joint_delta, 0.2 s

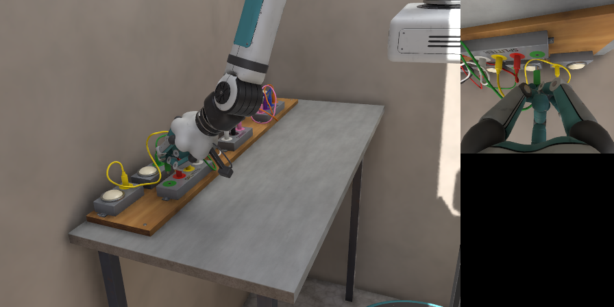R joints -48 60 100 76 -42 -62, 587 341 105, 75 -13 -65, 62 49 62, 18, tips 0 21 114, -4 6 130, 4 8 144, 15 -16 88, -10 -1 144. Torso joints 884. Base. Camera 78 1074 473, 41 -83 -38, -91 -42 -5

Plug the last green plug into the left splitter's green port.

R500513489498500504501t500504495i489499489m491491492r497499505l511507492 B500500500
